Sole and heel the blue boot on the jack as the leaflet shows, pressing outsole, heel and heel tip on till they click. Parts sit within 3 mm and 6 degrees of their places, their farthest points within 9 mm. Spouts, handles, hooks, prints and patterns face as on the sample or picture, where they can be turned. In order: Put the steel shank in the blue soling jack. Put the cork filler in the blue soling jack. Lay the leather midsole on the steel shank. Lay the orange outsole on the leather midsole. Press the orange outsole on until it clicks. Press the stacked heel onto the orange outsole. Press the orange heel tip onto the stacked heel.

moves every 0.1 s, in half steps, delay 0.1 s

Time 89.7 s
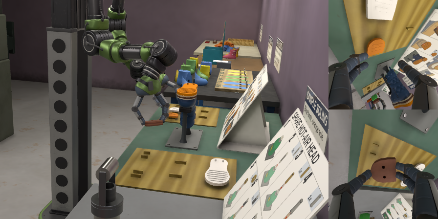C516 R494603575519596479596487525050t500467644i512534646m488534646e434548646 L511619699548573452583444497066t500542646i512459647m488459647e433542789

R514456517489534469500 L498500499
R514456517490534467500
R515458520491532466500
R516458522494530464500
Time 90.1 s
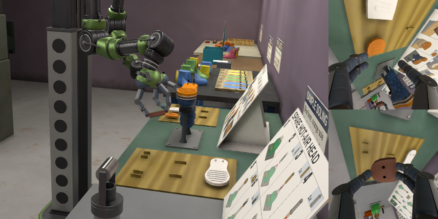C516 R497596578530590468595471507050t500467644i512534646m488534646e430549650 L511619699548573452583444497066t500542646i512459647m488459647e433542789

R518458523495530463500
R518460523497528462500
R519460526502528461500
R521460527504526460500
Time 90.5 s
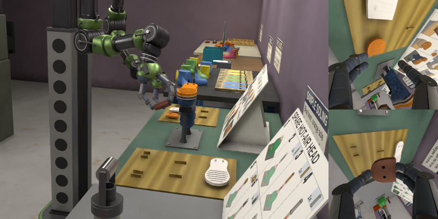C516 R500589581542581459587451493050t500467644i512534646m488534646e425548654 L511619699548573452583444497066t500542646i512459647m488459647e433542789

R524460530510526463500
R527460534514526463500
R528458536520526465500
R529460539524526469500
